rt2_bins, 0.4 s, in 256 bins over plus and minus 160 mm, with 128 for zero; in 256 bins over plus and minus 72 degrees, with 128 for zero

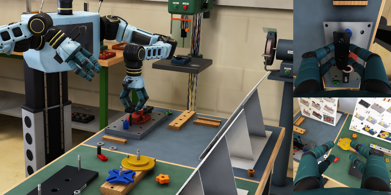R 510 -237 331, 56 49 -67, 66 -75 0, 34, tips 19 -25 131, 19 25 131, -19 25 131, -19 -26 131. L 389 80 114, 1 1 -100, -95 -32 -1, 25, tips 19 20 130, 19 -21 131, -19 -21 130, -19 20 130. Base. Camera 1550 -1112 655, -65 71 -29, 73 68 3

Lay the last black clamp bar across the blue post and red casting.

0 128 128 128 128 128 128 179 128 128 128 128 128 128 128 128 128 128 128 128 126 127 128 128 128 128 232 128 128 128 128 128 128 128 128 128 128 128 128 128 128 128
